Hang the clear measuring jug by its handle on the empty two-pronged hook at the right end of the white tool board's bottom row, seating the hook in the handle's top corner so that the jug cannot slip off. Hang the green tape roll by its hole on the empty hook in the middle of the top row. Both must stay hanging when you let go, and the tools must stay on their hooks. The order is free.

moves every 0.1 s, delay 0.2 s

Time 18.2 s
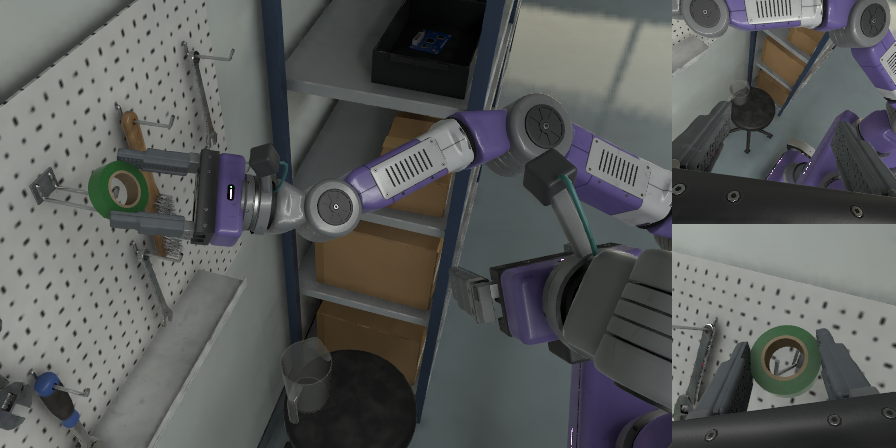C545 R443607372405471485500454589059e565623416 L541602339492565575598490518094e614591278

R493508503
R493509503
R493508503
R491506503
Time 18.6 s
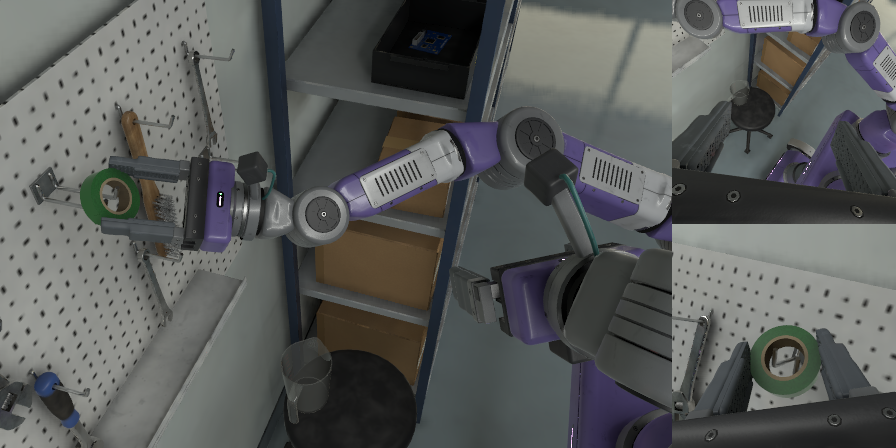C545 R440610373405471485500454589059e562627415 L541602339492565575598490518094e614591278

R490504503
R491505502
R493504502
R496503502
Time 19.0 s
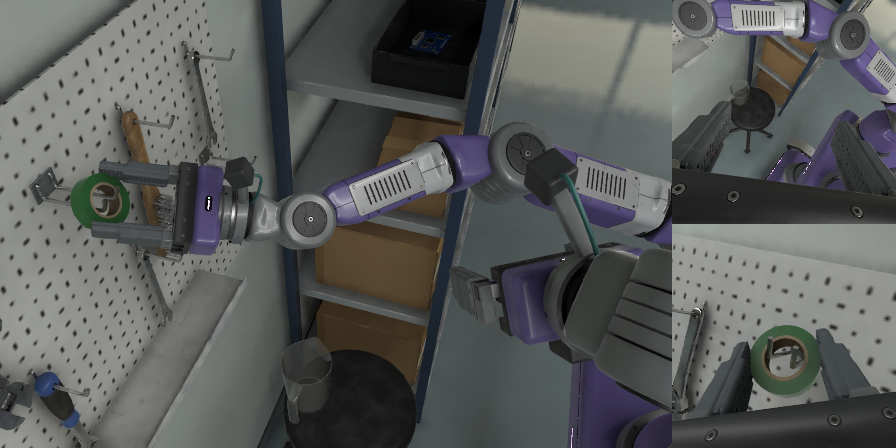C545 R436613374405471485500454589059e560632412 L541602339492565575598490518094e614591278

hold
hold
hold
R500500500500500500529
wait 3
